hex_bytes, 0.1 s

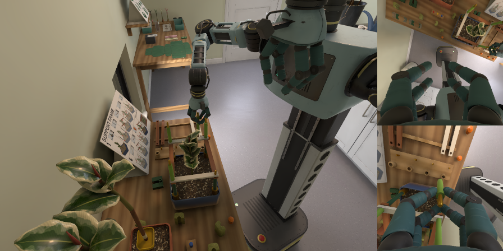R 14 599 739, 0 100 0, 94 0 35, 8, tips 19 -12 130, 19 12 131, -19 6 128, -19 -5 128. L 183 210 374, 0 100 0, -45 0 89, 30, tips 19 23 131, 19 -23 131, -19 -23 131, -19 23 131. Base. Camera 834, -4 65 76, 100 6 0

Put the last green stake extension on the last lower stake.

77377A6DD8007FD6CAFFF800800800800800800800800800800800800800800800800800800BB8800800800800800800800800800800800800800800800
